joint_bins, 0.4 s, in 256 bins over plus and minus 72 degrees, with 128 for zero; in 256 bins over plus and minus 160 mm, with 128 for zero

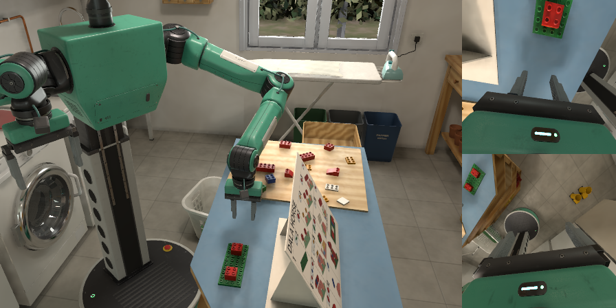R joints 124 74 -107 122 -74 98 -132, 445 -368 413, 0 0 -100, 0 -100 0, 110. L joints 66 33 -93 99 -113 77 14, 538 122 59, 1 -1 -100, -82 -57 -1, 49. Torso joints 779. Base. Camera 1193 -569 840, -62 60 -50, 71 71 -2

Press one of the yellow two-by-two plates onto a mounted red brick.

128 128 128 128 128 128 128 255 126 156 124 150 124 122 124 113 129 128 128 128
